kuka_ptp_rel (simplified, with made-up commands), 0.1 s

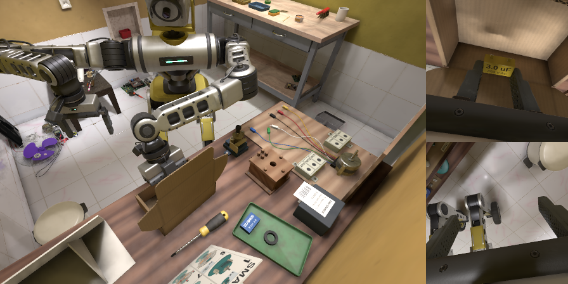R joints 123 74 -105 128 -72 98 -126, 320 -285 154, 0 0 -100, 0 -100 0, 110. L joints 99 -5 -100 66 -101 91 -74, 531 -36 91, 34 24 -91, -57 82 0, 38. Torso joints 218. Base. Camera 867 8 647, -67 12 -73, 15 99 2

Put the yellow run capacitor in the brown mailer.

L: PTP_REL {A1 -2.19, A2 -0.18, A3 -0.28, A4 -0.47, A5 -2.07, A6 -0.82, A7 0.63}
L: GRIP(36.0)
